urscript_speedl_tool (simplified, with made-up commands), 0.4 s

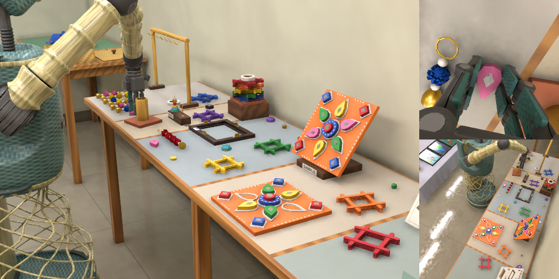R -335 662 2273, -1 100 0, 57 0 -82, 32. Base. Camera 1487, -1 34 94, 100 3 0

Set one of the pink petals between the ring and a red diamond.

speedl(in_tool([-0.006, 0.045, -0.142, 0.00, 0.00, 0.12]), a=5)
rq_move(203)
set_base([0.000, 0.000, 0.000])
